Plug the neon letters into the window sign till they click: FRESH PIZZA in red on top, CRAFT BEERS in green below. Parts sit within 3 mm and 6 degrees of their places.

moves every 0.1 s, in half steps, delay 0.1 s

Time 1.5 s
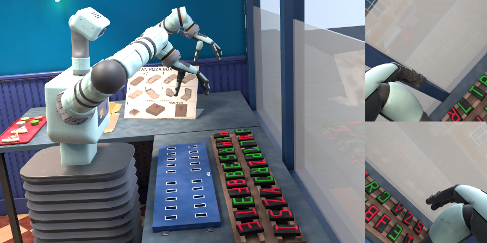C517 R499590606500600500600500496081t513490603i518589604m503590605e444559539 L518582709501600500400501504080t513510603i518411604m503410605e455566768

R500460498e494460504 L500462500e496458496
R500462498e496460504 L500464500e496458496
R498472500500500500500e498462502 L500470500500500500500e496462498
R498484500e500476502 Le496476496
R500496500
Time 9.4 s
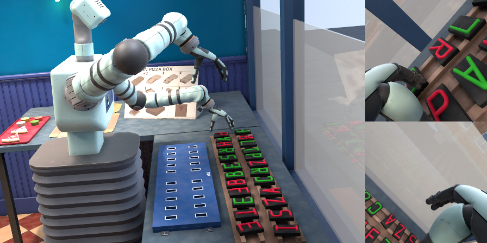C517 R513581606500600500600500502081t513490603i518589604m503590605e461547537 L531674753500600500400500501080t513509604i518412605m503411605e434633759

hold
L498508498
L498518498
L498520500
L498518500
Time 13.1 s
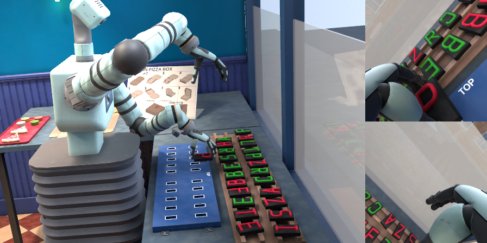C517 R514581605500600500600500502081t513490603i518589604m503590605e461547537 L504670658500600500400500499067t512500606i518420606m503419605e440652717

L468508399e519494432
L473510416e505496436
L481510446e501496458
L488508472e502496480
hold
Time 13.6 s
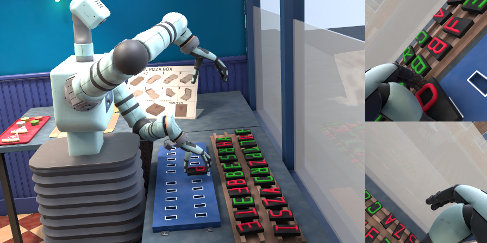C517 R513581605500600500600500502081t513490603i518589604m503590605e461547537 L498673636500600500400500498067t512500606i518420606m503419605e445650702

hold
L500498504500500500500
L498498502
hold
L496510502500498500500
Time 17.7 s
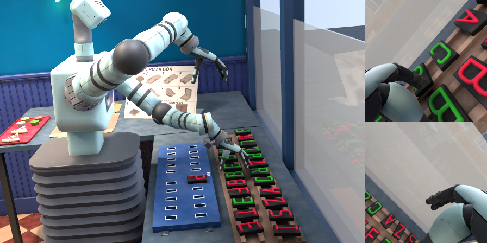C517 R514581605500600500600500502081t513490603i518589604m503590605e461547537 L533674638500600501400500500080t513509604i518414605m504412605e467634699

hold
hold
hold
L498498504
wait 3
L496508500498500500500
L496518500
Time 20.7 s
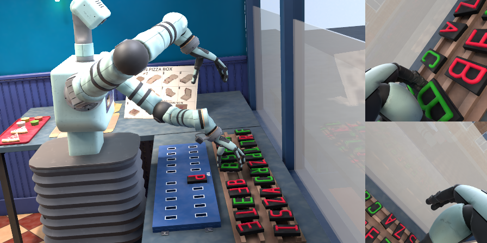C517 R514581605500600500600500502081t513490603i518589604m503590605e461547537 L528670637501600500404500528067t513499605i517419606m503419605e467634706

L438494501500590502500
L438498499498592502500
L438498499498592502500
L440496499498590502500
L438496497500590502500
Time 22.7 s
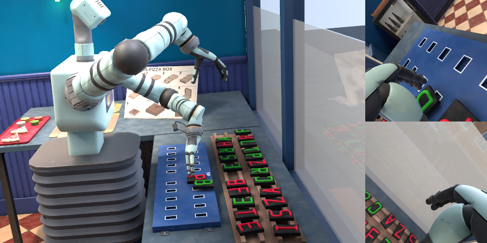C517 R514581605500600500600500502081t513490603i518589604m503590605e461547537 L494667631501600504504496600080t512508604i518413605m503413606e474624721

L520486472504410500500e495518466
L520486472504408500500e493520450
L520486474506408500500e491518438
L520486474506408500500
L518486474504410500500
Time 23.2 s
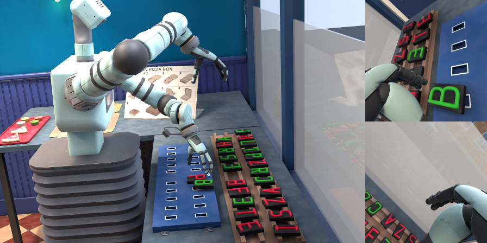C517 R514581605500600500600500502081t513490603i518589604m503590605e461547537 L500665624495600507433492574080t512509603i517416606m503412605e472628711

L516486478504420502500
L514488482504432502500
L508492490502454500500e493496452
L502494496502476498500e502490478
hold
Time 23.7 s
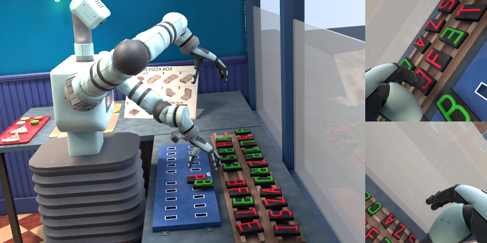C517 R514581605500600500600500502081t513490603i518589604m503590605e461547537 L504662618489599504402488514080t512509603i517416606m503412605e468630692

L498496502500498500500
hold
hold
L494516502496500486500
L490534504490502476500
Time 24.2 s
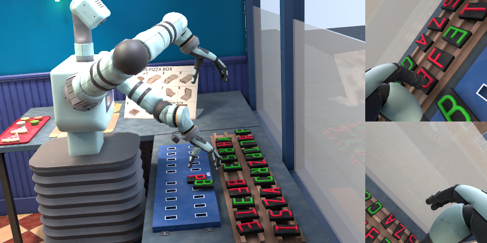C517 R514581605500600500600500502081t513490603i518589604m503590605e461547537 L505663618490599504401490512080t512509603i517416606m503412605e469630691

L490548506492502484500
L492554506
L498542504
L498526502
L498514500
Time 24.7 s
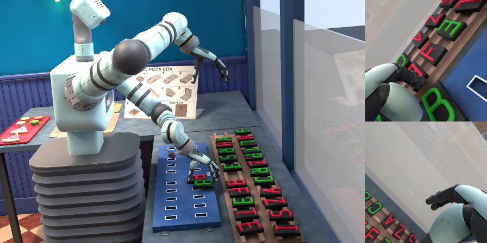C517 R514581605500600500600500502081t513490603i518589604m503590605e461547537 L503675618500600500401500513080t512509603i517416606m503412605e466634695

L498506502
L498500502
hold
hold
hold
L498500502t500493501i500499500m500502500
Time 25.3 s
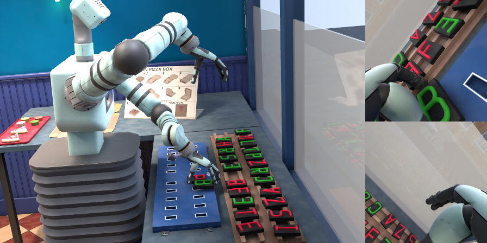C517 R514581605500600500600500502081t513490603i518589604m503590605e461547537 L503677618500600500401500513080t512509603i517416606m503412605e466634695

L496502502t500488501i500505500m500508500
Lt500487501i500509500m500512500
Lt500497500i500509499m500512500
Lt501484501i500506502m500502500
L498492502t502466498i500515503m500505500e508494500
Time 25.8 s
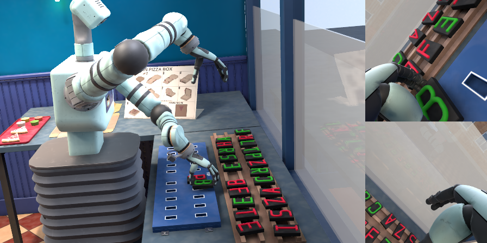C517 R514581605500600500600500502081t513490603i518589604m503590605e461547537 L503678618500600500401500513070t512502604i517420605m503420605e465635695

L498484502t503452492i500525501m500510499
L498474504t502457492i499529500m500514499
L488462508t503458491i499531499m500517499
L472456516500496498500
L447464529500492498500t503457491
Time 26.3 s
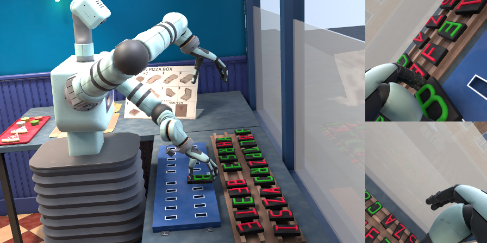C517 R514581605500600500600500502081t513490603i518589604m503590605e461547537 L502672619500600500401500512067t513498605i517419606m503418605e466634696

L425478541500490500500e456542521
L415492549500488500500e442550525
L413504551502488500500e432552525
L419516545502490500500
L433522537502490500500
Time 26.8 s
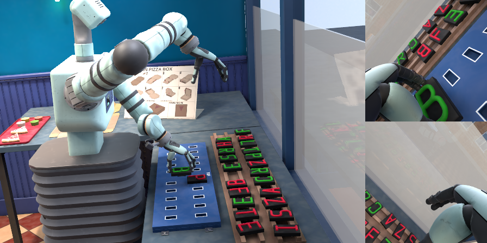C517 R513581605500600500600500502081t513490603i518589604m503590605e461547537 L481669631501600499400501503067t513499605i517419606m503418605e453646702

L456520525
L476514514
L490508506500498502500
hold
hold
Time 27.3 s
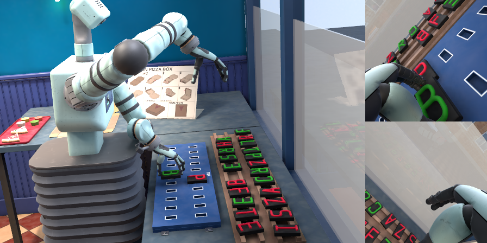C517 R514581605500600500600500502081t513490603i518589604m503590605e461547537 L473674635500600500400500498067t513499605i517419606m503418605e444651706

hold
L496508502
L496520502
L496520502500502498500e516492510
L498514502
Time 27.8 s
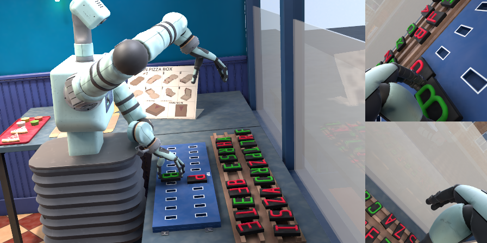C517 R513581605500600500600500502081t513490603i518589604m503590605e461547537 L473676635500600500400500498067t513499605i517419606m503418605e444651707

L498512502
L498512502
L498510502
L498510502
L498512502
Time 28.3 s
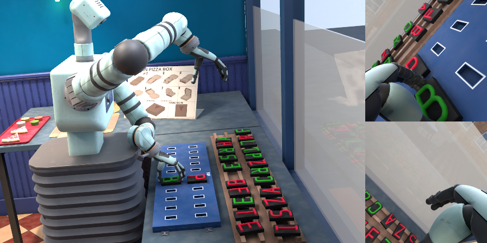C517 R514581605500600500600500502081t513490603i518589604m503590605e461547537 L473680635501600500400501499067t512499605i517419606m503418605e446650709

L500516502
L500518502
L498520502i500528499m501514499
hold
hold
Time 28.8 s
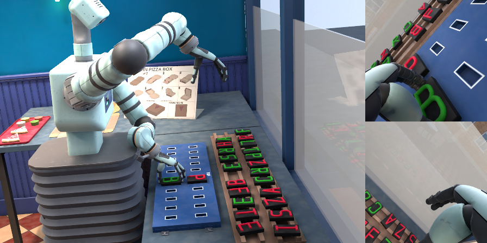C517 R513581606500600500600500502081t513490603i518589604m503590605e461547537 L473681635501600500400501499067t512499605i517419606m503419605e446650709

L498508502t502466496i500521501m500511500
L498498502500500500500t501488500i500507501m500504500
L498496502t500501500i500499500m500499500e506498502
L498492502t500501500m500499500
L498482502t500501500i500498500m500498500
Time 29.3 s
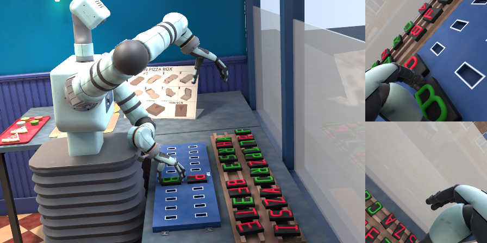C517 R514582605500600500600500502081t513490603i518589604m503590605e461547537 L473681635502600500400501499071t512502604i518418606m503418605e446650709

L498474504t500501500i500498500m500498500
L508464510t500504500i500496499m500495500
L526458520t500507499i500496499m500495500
L553468541500498500500e529482531
L577480557e547468555
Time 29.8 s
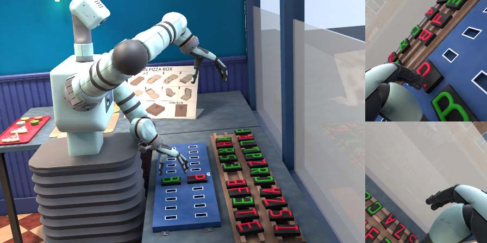C517 R513581605500600500600500502081t513490603i518589604m503590605e461547537 L477673638501600500400501499080t512507604i518413605m503412605e446650709

L589488568500496500500t501501500e553458565
L593494572e549452567
L593496570500496498500e543452565
L591496570500496498500e537450559
L591496570500496500500e531452553
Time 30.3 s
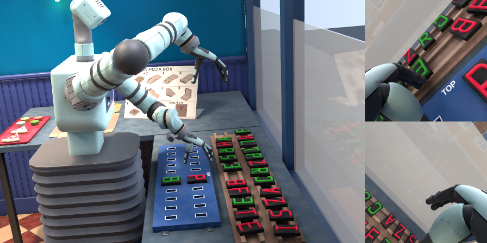C517 R514581605500600500600500502081t513490603i518589604m503590605e461547537 L500671655501600500400501496080t513509604i518412605m503412605e459639726

L593496570e525454544
L593496570500496500500e521456538
L593496570e521458530
L593496570500496498500e520462522
L593496570
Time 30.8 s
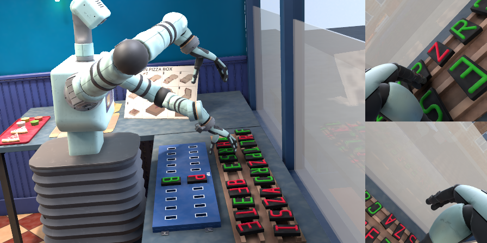C517 R514581605500600500600500502081t513490603i518589604m503590605e461547537 L529671675500600500400500492080t513509604i518412605m503412605e466626738

L591498570500498500500
L589502568500496500500
L579506559
L565508549500498498500
L541506533
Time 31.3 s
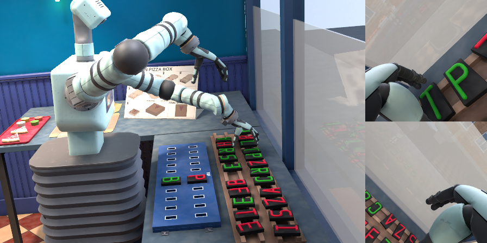C517 R514581606500600500600500502081t513490603i518589604m503590605e461547537 L553672693500600500401500490080t513509604i518412605m503412605e471618738

L520504516
L506502506
hold
hold
hold
hold
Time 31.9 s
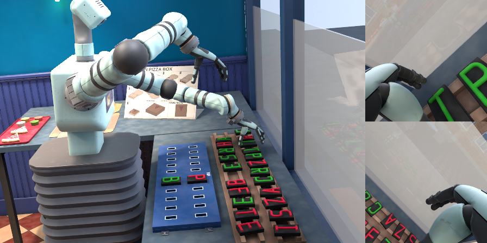C517 R513581606500600500600500502081t513490603i518589604m503590605e461547537 L558673697501600500401501489080t513509604i518412605m503412605e473617736

L496512500500498502500
L496526498
L496526498
L498520500
L498514500
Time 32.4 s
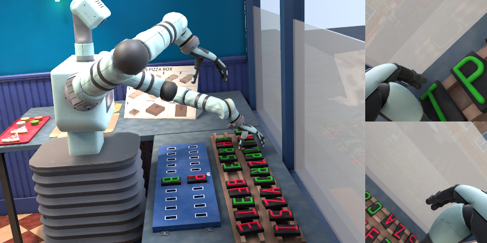C517 R514581605500600500600500502081t513490603i518589604m503590605e461547537 L558678696500600500401500488080t513509604i518412605m503412605e473619734

L496506500
L496500500
hold
hold
L500500502t500491501i500507501m500507501
Lt500486501i500512501m500512501
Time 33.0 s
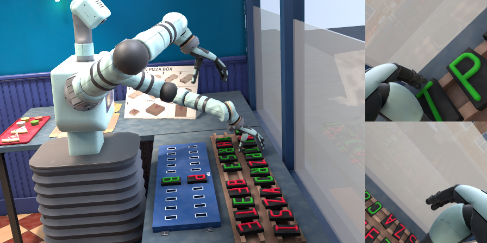C517 R514581606500600500600500502081t513490603i518589604m503590605e461547537 L558680696500600500401500488080t513509604i518412605m503412605e473620733

Li500512500m500513500
Lt499500500i500499500m500499500
Lt500483502i500507502m500501500
L498494502t501466499i499519502m501508500
L498484500t503455493i499529499m501515499
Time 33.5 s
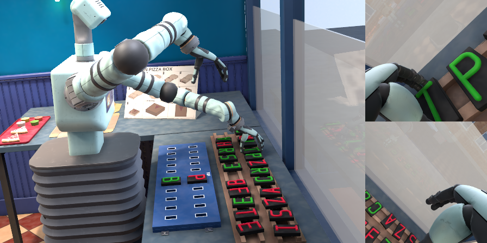C517 R514581606500600500600500502081t513490603i518589604m503590605e461547537 L558681696500600500401500488069t513500605i518419606m503418605e473620733

L494470498t503458493i499530499
L484458494m500516499e502484518
L468452487t503458492
L436460477500502500500
L407474464
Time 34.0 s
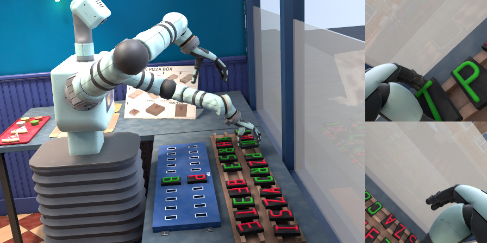C517 R514581605500600500600500502081t513490603i518589604m503590605e461547536 L553672694500600500401500489067t513499605i517419606m503418605e472617738

L393484458500504502500
L391494456500504502500
L391498456500504502500e472524514
L391498454500504502500e474526508
L389500454500504502500e472532500
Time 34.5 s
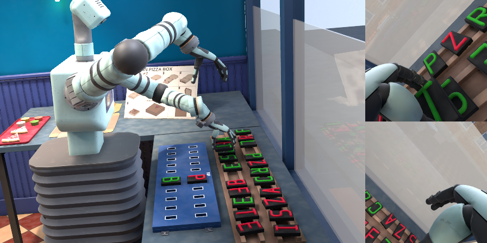C517 R513581606500600500600500502081t513490603i518589604m503590605e461547537 L524669683500600500400500492067t513499605i517419606m503418605e463623745

L389500454500504500500e472538492
L389498454500504500500e470542483
L389498456500504502500e466546475
L389500454500504502500e463550467
L393504456500504502500e457554461
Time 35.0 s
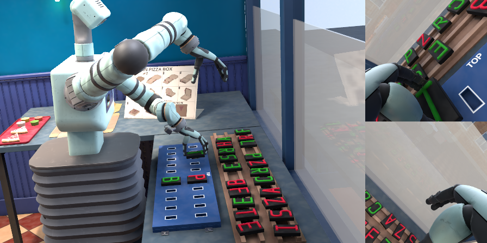C517 R514581606500600500600500502081t513490603i518589604m503590605e461547537 L495670671500600500400500496067t513499605i517419606m503418605e454634743

L403510460e455552461
L419514467500502500500e459542465
L446512477500502500500e472524478
L470508489
L488504498
